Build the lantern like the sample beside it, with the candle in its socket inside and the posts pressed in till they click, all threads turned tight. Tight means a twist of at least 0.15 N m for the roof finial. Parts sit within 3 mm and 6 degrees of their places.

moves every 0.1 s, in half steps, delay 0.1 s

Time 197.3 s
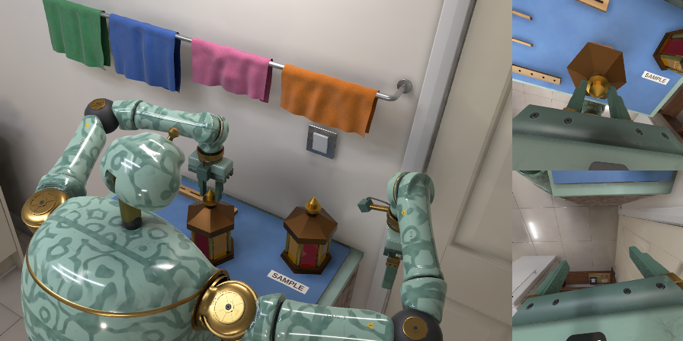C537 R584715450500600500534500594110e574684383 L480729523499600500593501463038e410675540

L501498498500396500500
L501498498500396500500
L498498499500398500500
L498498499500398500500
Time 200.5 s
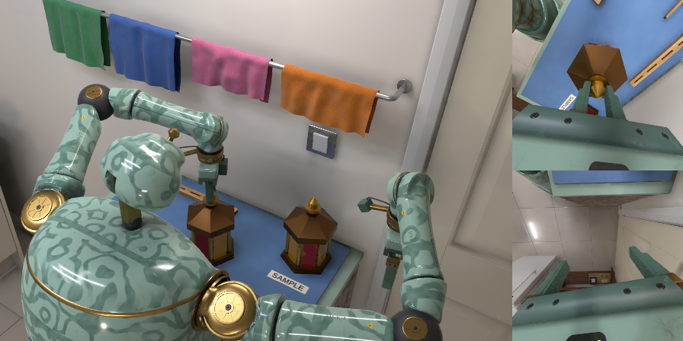C537 R584715450500600500534500594110e574685383 L480729523499600499518501598026e409664536

L498500499500602500500
L500500500500602500500
L500500500500604500500
L500500500500604500500
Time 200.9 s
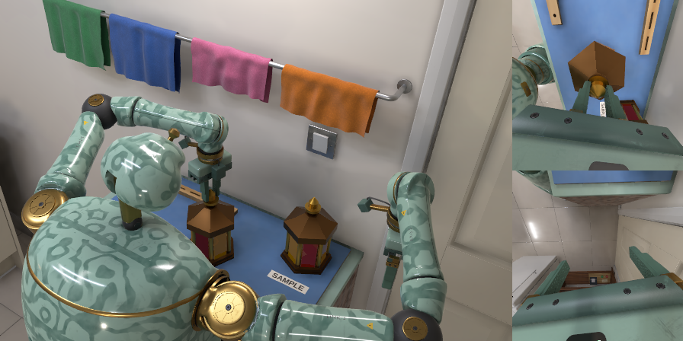C537 R584715450500600500534500594110e574685383 L480729523499600500580501559026e409673539

L498500499500604500500
L499500497500604500500
L499500497500602500500
L500500500500602500500
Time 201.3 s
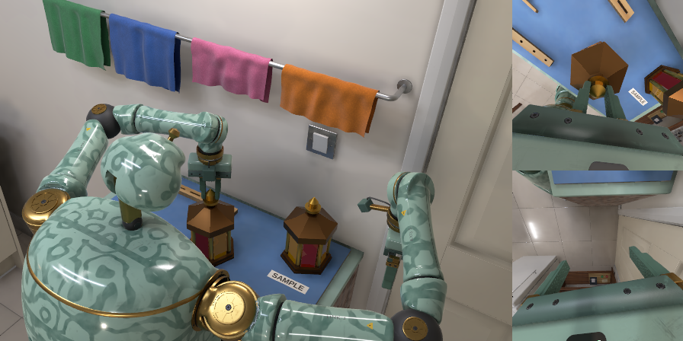C537 R584715450500600500534500594110e574685383 L480729523499600500599501487026e410681541

L500502500499604502500
L498502499500604500500
L499502497500602500500
L501502498500602500500
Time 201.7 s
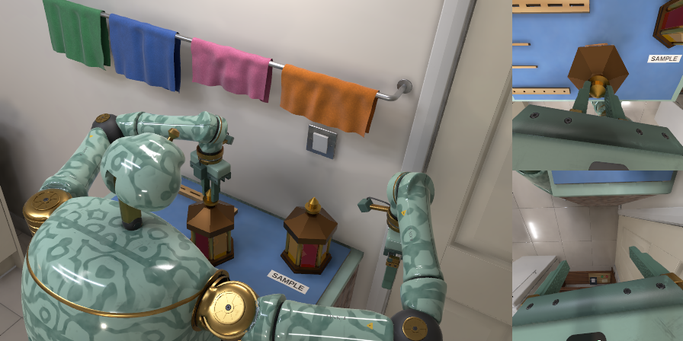C537 R584715450500600500534500594110e574685383 L480729523499600500563501422026e412689542

L500502500499604502500e507522500
L500502500499604502500e503508499
L501502498500604500500e500500500
L500502500500596500500e500500500
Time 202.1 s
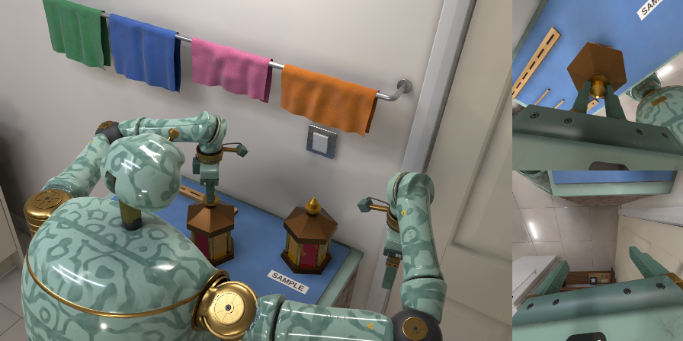C537 R584715450500600500534500594110e574685383 L480729523499600500501500400026e413694542

L500502500500560500500
L500502500500522500500
L500502500500504500500
hold
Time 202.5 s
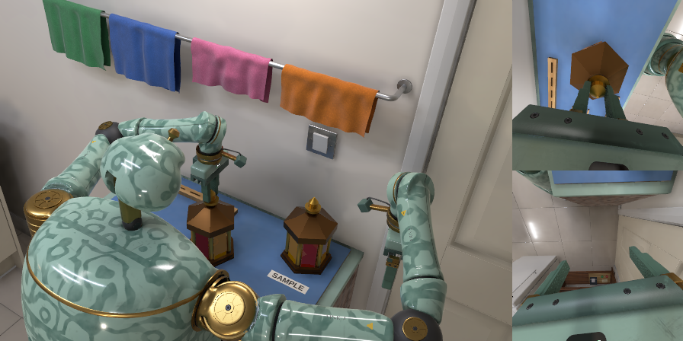C537 R584715450500600500534500594110e574685383 L480729523500600501448500414026e413694542

L501502498500498500512
hold
hold
L498498499
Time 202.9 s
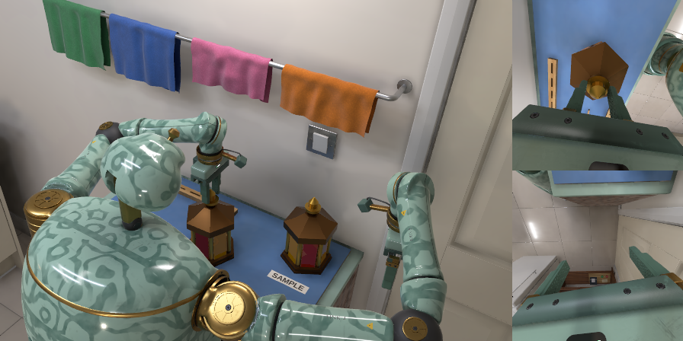C537 R584715450500600500534500594110e574685383 L480729523499600500448500414038e413695542

L498498499500492500500
L498498499500458500500
L500500500500420500500
L500498500500400500500
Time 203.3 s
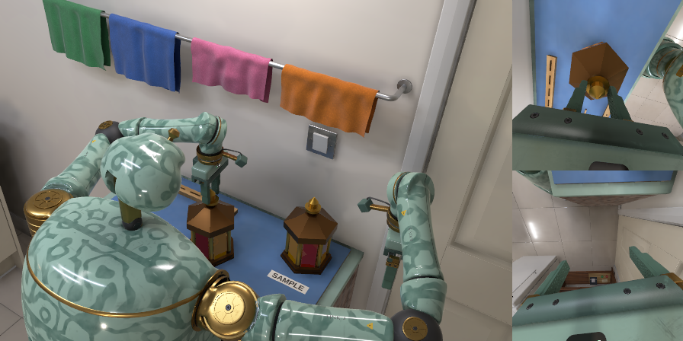C537 R584715450500600500534500594110e574685383 L480729523499600500459500409038e413693542

L498498499501396498500
L498498499501396498500
L498498499500398500500
L500498500500398500500
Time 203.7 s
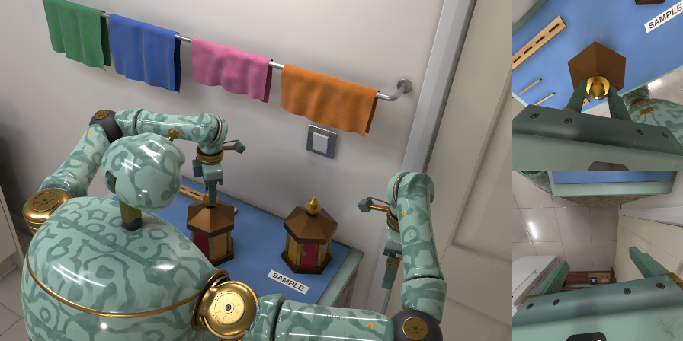C537 R584715450500600500534500594110e574685383 L480729523499600501532501405038e411684541

L500498500500396500500
L498498499500396500500
L498498499501398498500
L499498497501398498500
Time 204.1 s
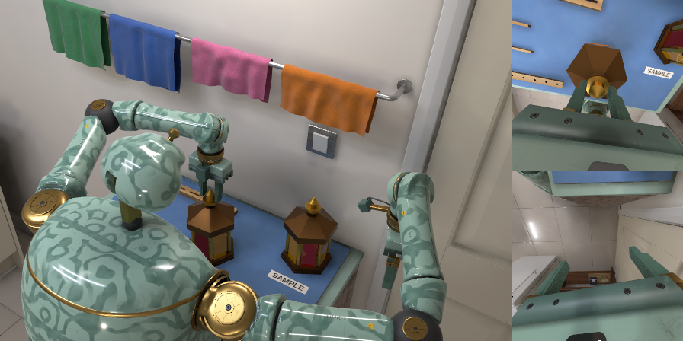C537 R584715450500600500534500594110e574685383 L480729523498600500589501454038e410675540

L499498497500398500500
L500498500500398500500
L500498500500396500500
L498500499500396500500
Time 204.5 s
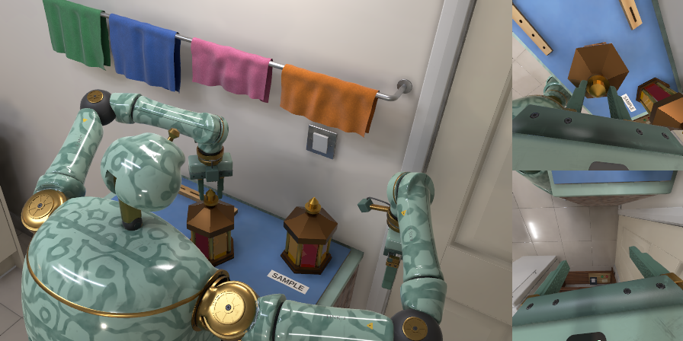C537 R584715450500600500534500594110e574685383 L480729523499600500598501518038e409667537

L498500499500398500500
L501498498500398500500
L501498498500396500500
L498498499500396500500e505456473
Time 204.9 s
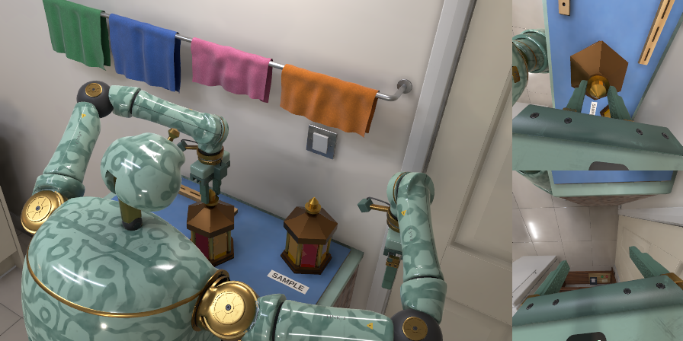C537 R584715450500600500534500594110e574685383 L480729523499600500551501586038e410659533

L498498499501398498500e505466477
L500498500501398498500e501480487
L500500500500398500500e500494496
L500498500498396499500e498498499
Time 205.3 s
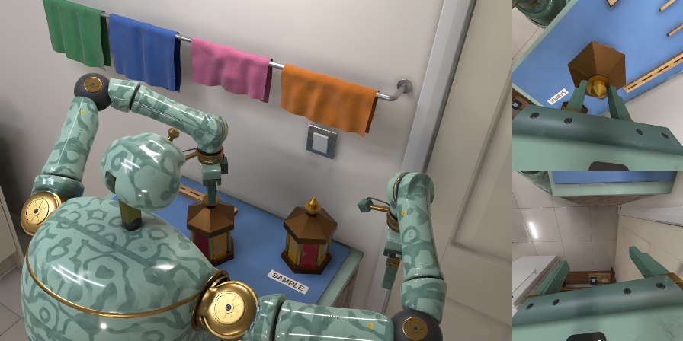C537 R584715450500600500534500594110e574685383 L480729523499600500477500597038e411652528

L498500499500404500500e499502502
L498500499500438500500
hold
hold
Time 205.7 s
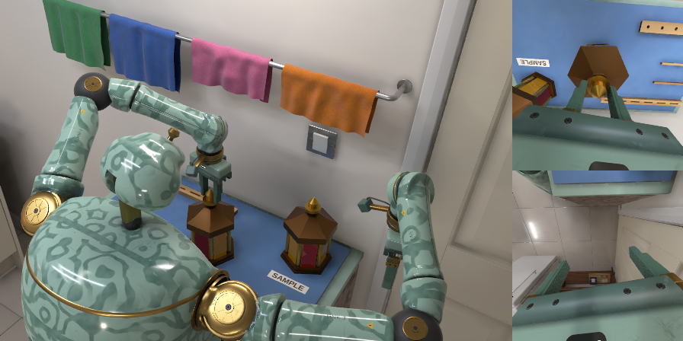C537 R584715450500600500534500594110e574684383 L480729523499600500424500565038e411652528

L498498499500500500484
hold
hold
hold
